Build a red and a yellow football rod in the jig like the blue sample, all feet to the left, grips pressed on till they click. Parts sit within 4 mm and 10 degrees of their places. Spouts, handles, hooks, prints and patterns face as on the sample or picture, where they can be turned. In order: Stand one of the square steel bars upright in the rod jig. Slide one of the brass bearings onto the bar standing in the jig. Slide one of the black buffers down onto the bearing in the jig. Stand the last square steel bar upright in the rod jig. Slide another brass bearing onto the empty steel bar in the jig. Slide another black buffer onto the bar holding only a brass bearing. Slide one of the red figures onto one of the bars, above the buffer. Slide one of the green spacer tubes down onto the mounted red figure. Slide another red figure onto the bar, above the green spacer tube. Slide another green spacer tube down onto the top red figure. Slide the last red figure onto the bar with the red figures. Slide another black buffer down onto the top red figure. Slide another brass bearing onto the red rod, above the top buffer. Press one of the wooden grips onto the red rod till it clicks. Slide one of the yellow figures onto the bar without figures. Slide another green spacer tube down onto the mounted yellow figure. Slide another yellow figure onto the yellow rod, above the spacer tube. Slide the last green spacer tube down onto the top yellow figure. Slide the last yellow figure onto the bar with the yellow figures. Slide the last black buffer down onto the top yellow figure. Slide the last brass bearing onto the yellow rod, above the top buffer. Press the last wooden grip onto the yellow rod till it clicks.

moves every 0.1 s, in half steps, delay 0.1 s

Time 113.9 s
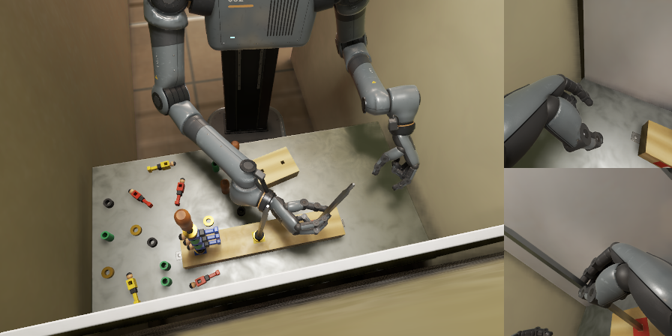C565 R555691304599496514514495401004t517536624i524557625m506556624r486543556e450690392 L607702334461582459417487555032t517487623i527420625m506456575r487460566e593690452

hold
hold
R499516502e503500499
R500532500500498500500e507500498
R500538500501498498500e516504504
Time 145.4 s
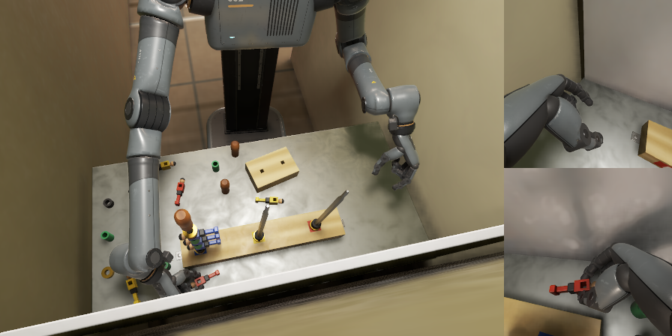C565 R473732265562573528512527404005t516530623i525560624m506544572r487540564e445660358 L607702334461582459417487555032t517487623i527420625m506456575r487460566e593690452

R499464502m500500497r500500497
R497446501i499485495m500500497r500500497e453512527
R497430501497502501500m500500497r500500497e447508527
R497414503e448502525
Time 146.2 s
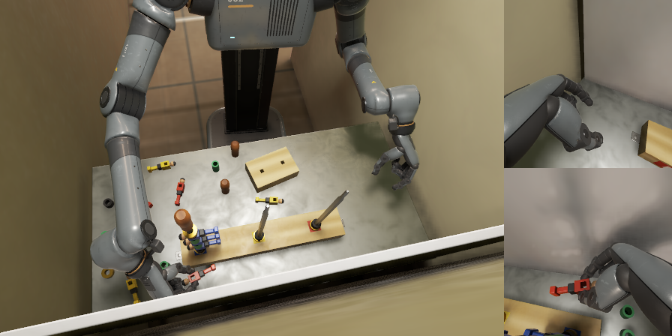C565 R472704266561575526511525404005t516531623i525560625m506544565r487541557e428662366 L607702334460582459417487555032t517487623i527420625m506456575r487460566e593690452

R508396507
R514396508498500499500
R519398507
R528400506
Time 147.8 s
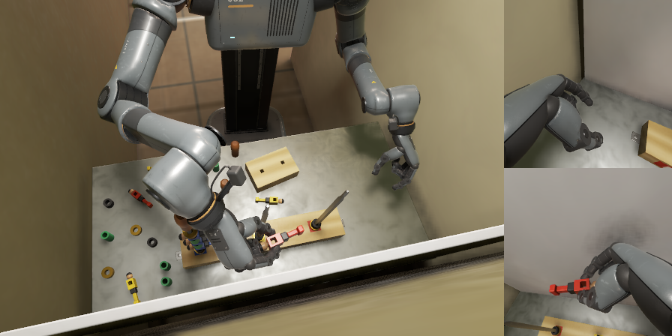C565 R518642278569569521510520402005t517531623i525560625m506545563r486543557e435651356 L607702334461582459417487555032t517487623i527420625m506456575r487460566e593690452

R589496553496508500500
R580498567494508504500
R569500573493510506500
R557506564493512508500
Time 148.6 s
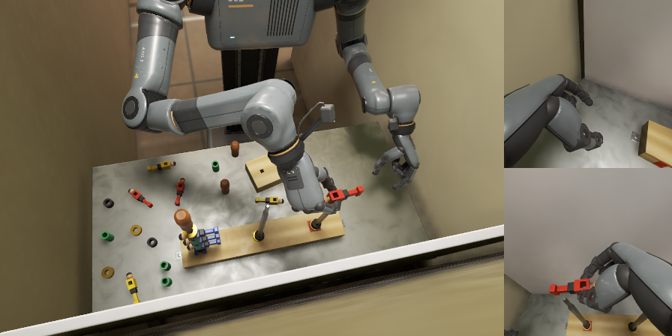C565 R547643300567574508497514401005t517531623i525560625m506545563r486543557e447655355 L607702334460582459417487555032t517487623i527420625m506456575r487460566e593690452

hold
R530502516507506498500
R557504530514512497500t503515496e542492490
R550504527513510499500
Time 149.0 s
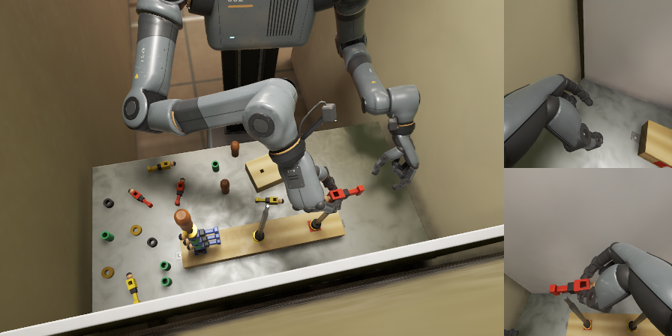C565 R549643301568573509496516401005t517531623i525560625m506545563r486543557e449655354 L606702334461582459417487555032t517487623i527420625m506456575r487460566e593690452

R525506514509506499500
R507510505
R500518500
R500528500
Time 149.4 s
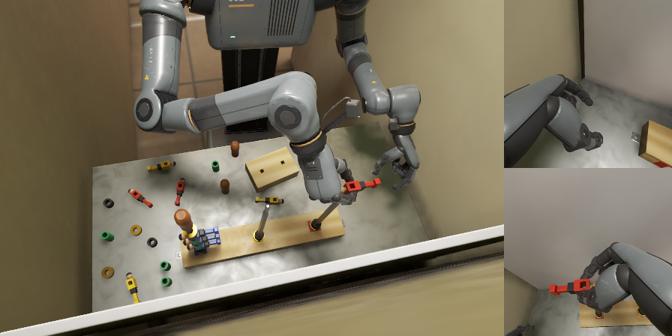C565 R556644305569572510491523403006t517530623i525560625m506545563r486543557e454654353 L607702334460582459417487555032t517487623i527420625m506456575r487460566e593690452

R500538500
R500548500
R498558499
R498576499
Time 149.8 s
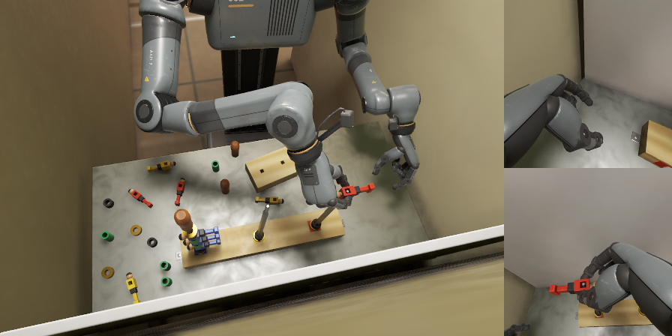C565 R556652305569572510491523403006t517530623i525560625m506545563r486543557e452658356 L607702334460582459417487555032t517487623i527420625m506456575r487460566e593690452

R500590500
R500596500e483536528
R499596502e483534528
R497596501e487534529
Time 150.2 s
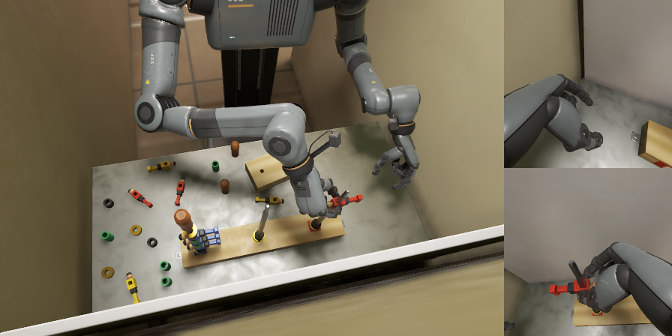C565 R556671304569572510491523403006t517530623i525560625m506545563r486543557e450666361 L607702334461582459417487555032t517487623i527420625m506456575r487460566e593690452

R498596499e493532529
R500596500e496530528
R500598500e498528527
R500598500e503526527
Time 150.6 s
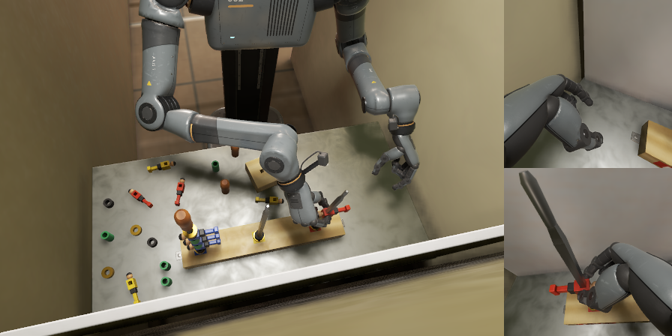C565 R556691304569572510491523403006t517530623i525560625m506545563r486543557e448673367 L607702334461582459417487555032t517487623i527420625m506456575r487460566e593690452

R500592500e505524526
R499568502e506518519
R499540502e502510511
R500516500
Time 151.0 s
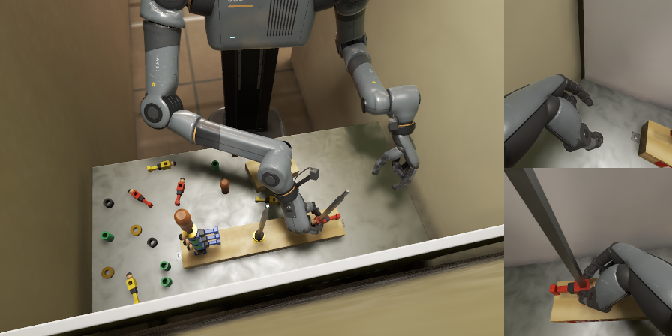C565 R556710304569572510491523403006t517530623i525560625m506545563r486543557e449678372 L607702334461582459417487555032t517487623i527420625m506456575r487460566e593690452

R500504500
hold
hold
Rt501508498i499493497
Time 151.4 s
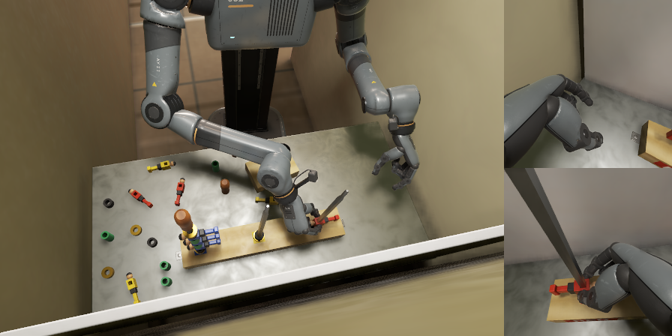C565 R556713304569572510490523403005t517530623i525560625m506545563r486543557e449678373 L607702334461582459417487555032t517487623i527420625m506456575r487460566e593690452

R500500500t500501500i500499500
Rt500499500i500501500
Rt500498500i500501500
Rt500498500i500502500
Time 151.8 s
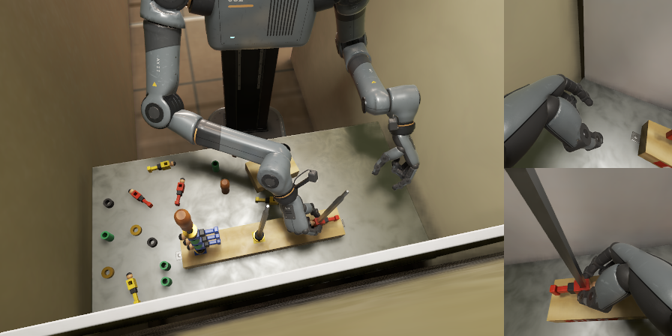C565 R556713304569572510490523403008t516529624i525562625m506545563r486543557e449678373 L607702334461582459417487555032t517487623i527420625m506456575r487460566e593690452

R497496501t500497500i500502500
R489490500t501492500i501509500m500499504r500498504
R477482500500502500500t500487500i501514500m500500506r500497506
R454474504499512502500t500489500i501513500m500500506r500498507
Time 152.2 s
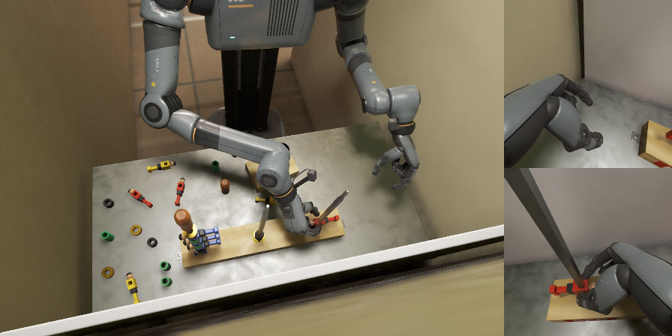C565 R555711304569572510490523403016t517524624i525567625m506544565r487542558e448678373 L607702334460582459417487555032t517487623i527420625m506456575r487460566e593690452

R435472514497520503500m500500506r500499506
R419478527496526505500m500500505r500500504
R410486539498528506500m500499504e441514548
R407496542500526506500m500500503r500500501e439510554
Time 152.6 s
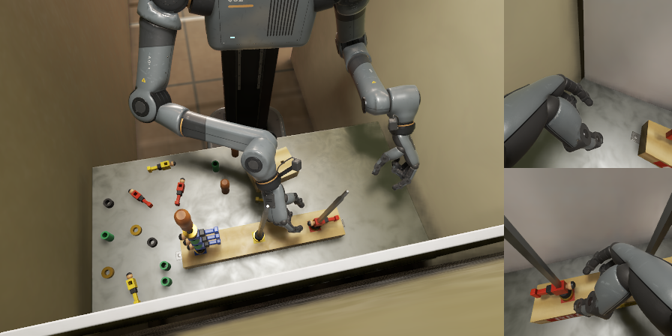C565 R540706308568574498475520405030t516515624i526578625m506544573r487540566e439680379 L607702334460582459417487555032t517487623i527420625m506456575r487460566e593690452

R405506541500524506500r500500501e441508559
R406512535500524506500e442504562
R404514528499524504500e442498562
R401514518499522502500
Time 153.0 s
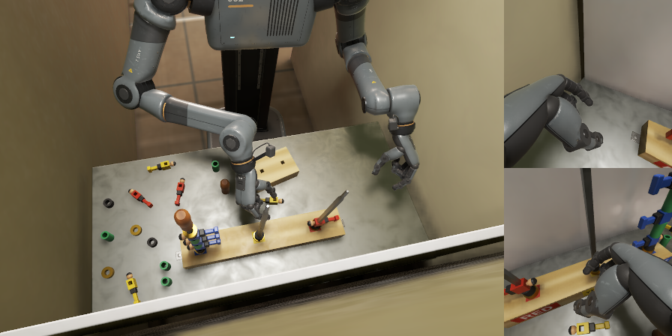C565 R519707315563576485457519412030t516514624i526578625m506544575r487540567e426682391 L607702334460582459417487555032t517487623i527420625m506456575r487460566e593690452

R400516511499520502500
R401516501497518501500e450482554
R402516493497518501500e452478548
R402516482498520499500e461476541
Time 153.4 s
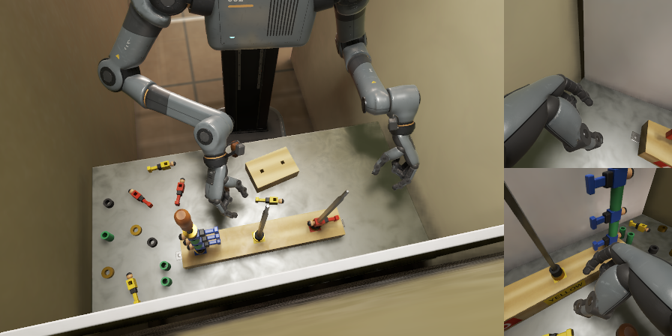C565 R497710316560576475444517419030t516514624i526578625m506544575r487540567e414679404 L607702334460582459417487555032t517487623i527420625m506456575r487460566e593690452

R405516475498520499500e468478533
R408514467497518501500e475482520
R411514458497518501500e481484512
R417512449498518499500e489488500
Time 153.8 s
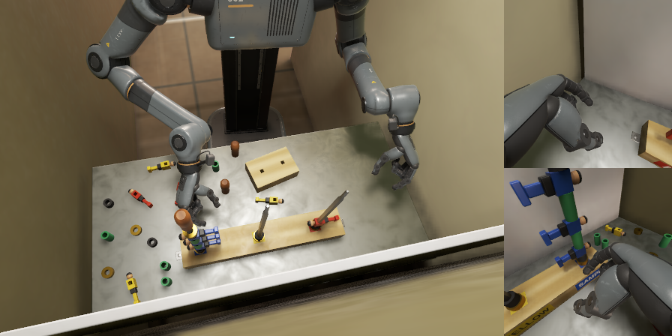C565 R477713309556576466434516427030t516514624i526578625m506544575r487540567e407675411 L607702334460582459417487555032t517487623i527420625m506456575r487460566e593690452

R418512445498518499500e495492492
R422512440499518502500e498496482
R426512436499518504500e504498474
R430512431499518504500
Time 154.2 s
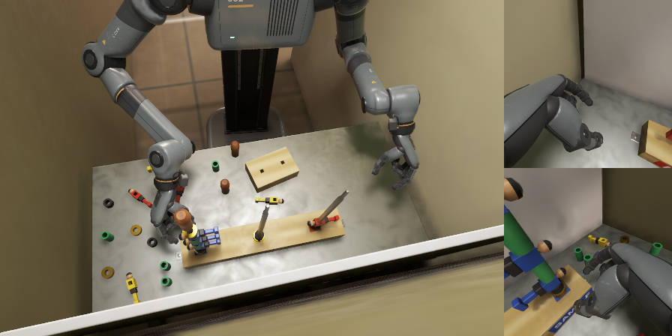C565 R460716297551576458425515436030t516514624i526578625m506544575r487540567e405673409 L607702334461582459417487555032t517487623i527420625m506456575r487460566e593690452

R435514430499518502500
R450518440499516502500
R466520455499514502500
R483512477
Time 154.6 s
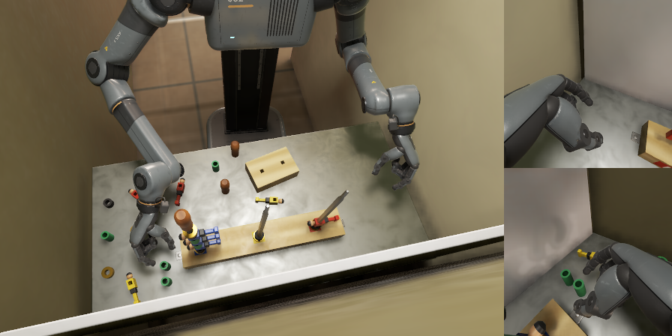C565 R447720282544576452417514446030t516514624i526578625m506544575r487540567e408673402 L607702334461582459417487555032t517487623i527420625m506456575r487460566e593690452

hold
R500500500
hold
R503502499t501503500i500497500
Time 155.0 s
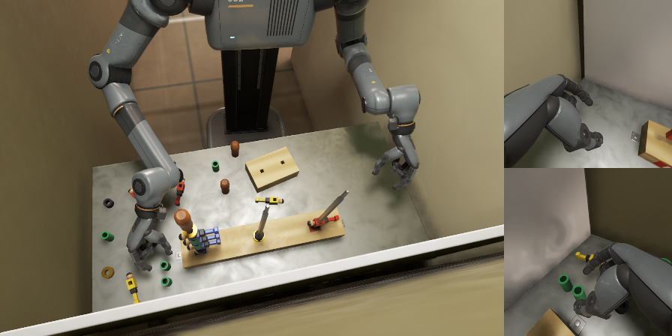C565 R445721280543576451416514447030t516514624i526578625m506544575r487540567e410674400 L607702334461582459417487555032t517487623i527420625m506456575r487460566e593690452

R507516492t500505500i499495500
R511530487
R511532487t500504500i499495500e518510486
R510530491500502500500t500504500i499495500e515506489
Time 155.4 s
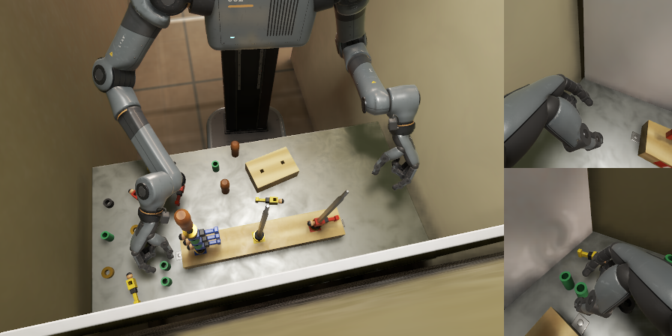C565 R447725278543576451416514447024t516519624i526573625m506544575r487540567e412676398 L607702334461582459417487555032t517487623i527420625m506456575r487460566e593690452

R503522497t500504500i499495500
R500514500t500504500i499495500
R500508500t500504500i499494500
R500504500t500504500i499494500
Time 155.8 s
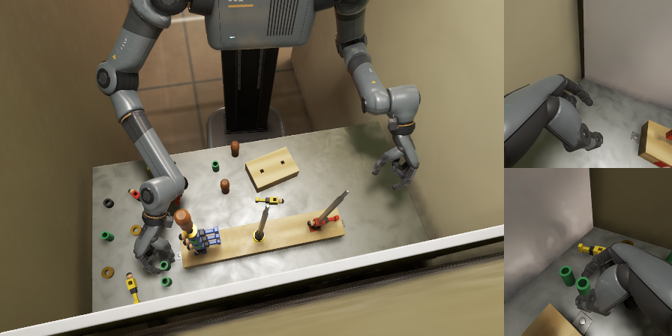C565 R448729278542576451416514448016t517523624i525567625m506544575r487540567e415677397 L607702334461582459417487555032t517487623i527420625m506456575r487460566e593690452

R500502500t500504500i499494500
Rt500505500i499494500
Rt500502500
Rt501505499i500494498m500500499r500500499
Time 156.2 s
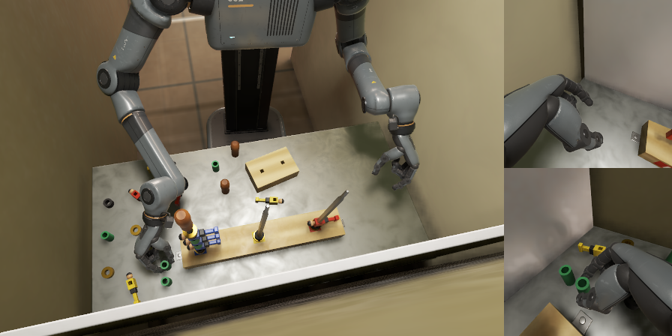C565 R448730278543576451416514448010t517526624i525562626m506544575r487540567e415677397 L607702334461582459417487555032t517487623i527420625m506456575r487460566e593690452

Rt501511497i499489495m500500497r500500497
R500496500t502517495i499485493
R500488500i499486494m500500497r500500497
R500474500t503517496i499485495m500500497r500500497
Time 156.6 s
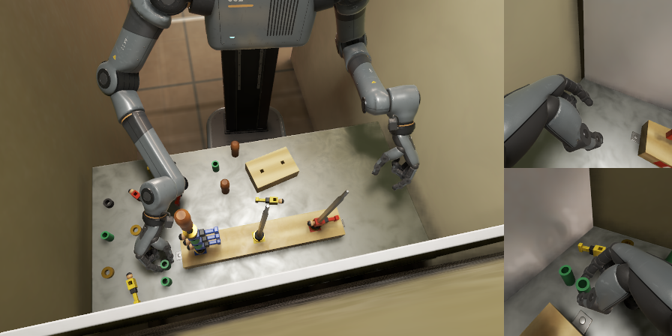C565 R448729278542576451416514448008t516527623i525559624m506544572r487540564e415677397 L607702334461582459417487555032t517487623i527420625m506456575r487460566e593690452

R501464503500498500500t503516496m500500497r500500497
R509456521503496503500m500500497r500500497
R520450542506492507500
R534440558508490507500m500500497r500501497e467476520
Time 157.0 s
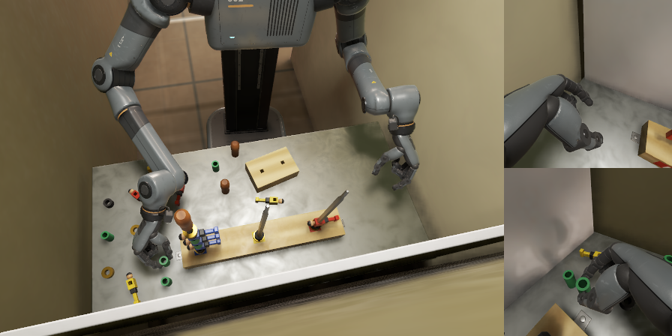C565 R449721281542577453416513447008t515528623i525560625m506544569r487540560e412675398 L607702334461582459417487555032t517487623i527420625m506456575r487460566e593690452

R543432566508490507500e468474516
R552432567510490508500e475480510
R557432564510488508500t504516496m500500497r500501498e484484503
R565432559508484507500e492488493
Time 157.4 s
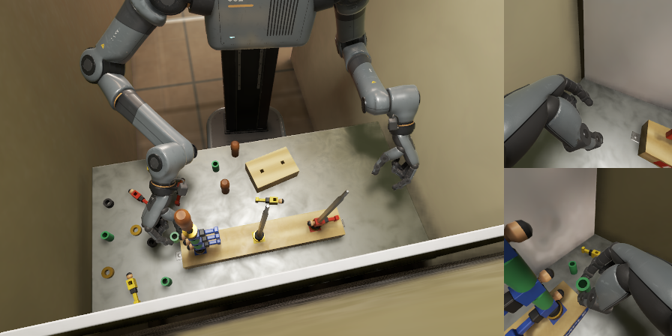C565 R459707295541582460420511441008t515528623i525560625m506544566r487541558e406671402 L607702334461582459417487555032t517487623i527420625m506456575r487460566e593690452

R570434552506482507500e500492483
R577436544506482507500e509496469
R582438538505480504500e517498460
R587440531503478503500e522502453
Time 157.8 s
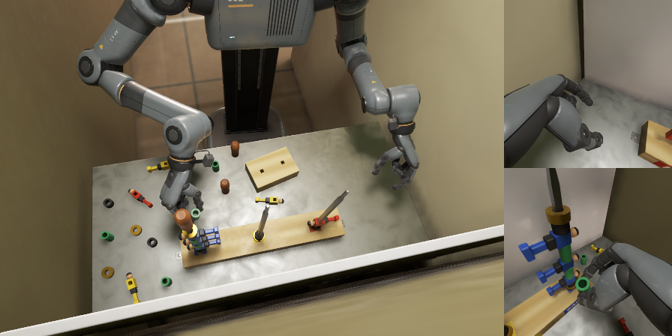C565 R474693306541586469427510432008t516528623i525560625m506544564r487542557e406669399 L607702334461582459417487555032t517487623i527420625m506456575r487460566e593690452

R589440525501476503500e531502446
R589442519502476501500e537500441
R591444513503474499500e543498437
R593446510501474498500e549496437
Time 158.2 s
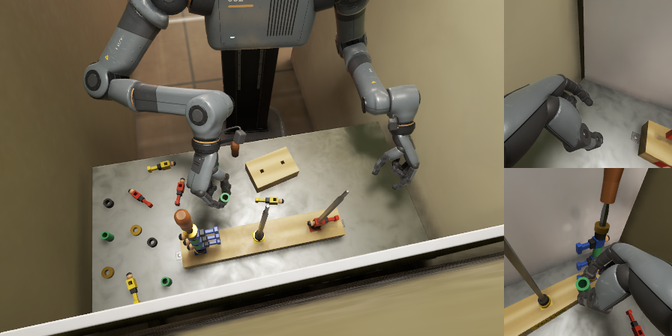C565 R493681312544587477440510421008t516528623i525560625m506544564r487542556e412669387 L607702334461582459417487555032t517487623i527420625m506456575r487460566e593690452

R594444506499474497500e554492437
R594444501499472497500e556488438
R591444496500470496500e557484440
R589442491500470494500e557478445
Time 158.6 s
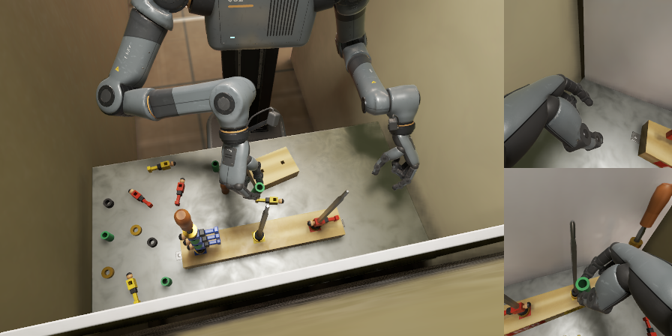C565 R513669313549586487458510410008t516528623i525560625m506544564r487542556e424668374 L607702334461582459417487555032t517487623i527420625m506456575r487460566e593690452

R589440487498470493500e556474449
R584436481497470490500e555470452
R578432474498470489500
R573428466501468485500
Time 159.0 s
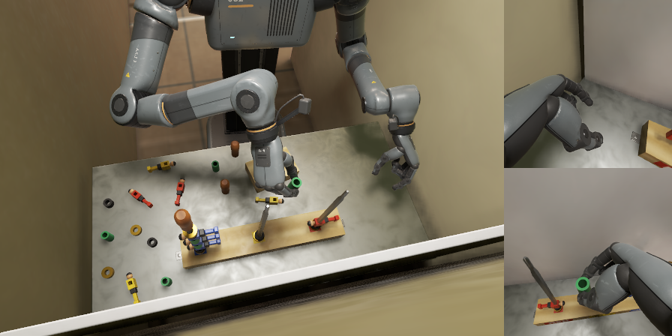C565 R532656311555583498479511403008t516528623i525560625m506544564r487542556e436662362 L607702334461582459417487555032t517487623i527420625m506456575r487460566e593690452

R564428460502470484500
R554440465501476485500
R543458471501484487500
R525478484499492491500
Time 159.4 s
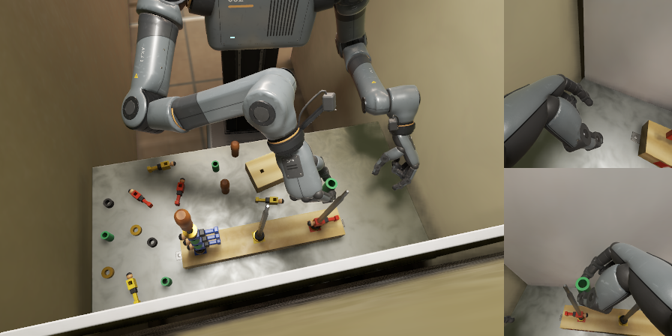C565 R546642304562578511500514401008t516528623i525560625m506544564r486542556e447655355 L607702334461582459417487555032t517487623i527420625m506456575r487460566e593690452

hold
hold
R497500501500500500500
hold
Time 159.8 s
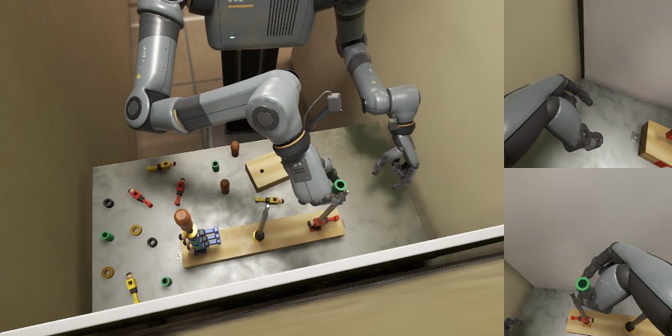C565 R548640303564576512503513401008t516528623i525560625m506544564r487542556e449654354 L607702334461582459417487555032t517487623i527420625m506456575r487460566e593690452

hold
R525502503
R547502507t505516496m500501499r500501500
R542504507
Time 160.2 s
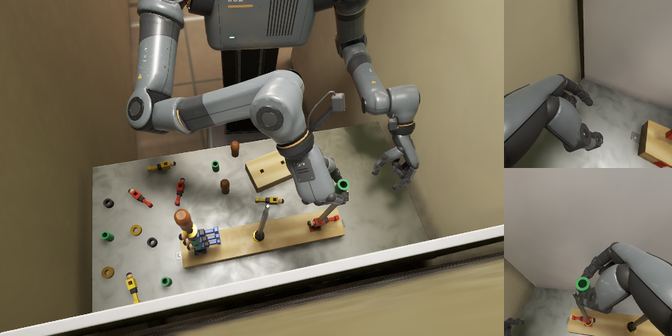C565 R552640303564576512503513401008t516528623i525560625m506544564r486542556e450653353 L606702334461582459417487555032t517487623i527420625m506456575r487460566e593690452

R522506504
R506512500
R500518500
R500528500
